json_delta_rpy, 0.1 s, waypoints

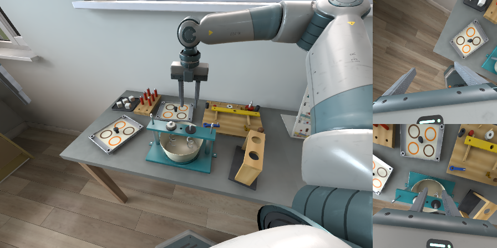R 570 -220 223, 0 1 -100, -48 -88 0, 47. L 679 387 311, 0 0 -100, 0 -100 0, 128. Base. Head -22 44. Camera 132 -31 568, 66 -27 -70, -37 -93 0

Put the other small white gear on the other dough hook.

{"right": {"position": {"x": 31.9, "y": -89.8, "z": -13.8}, "rotation": {"roll": -0.3, "pitch": -0.1, "yaw": 0.4}}, "left": {"position": {"x": 0.0, "y": 0.7, "z": 0.1}, "rotation": {"roll": 0.0, "pitch": -0.1, "yaw": 0.0}}, "base": {"forward": -0.1, "left": 0.0, "turn_left": 0.1}, "head": {"pan": 0.1, "tilt": 0.0}}
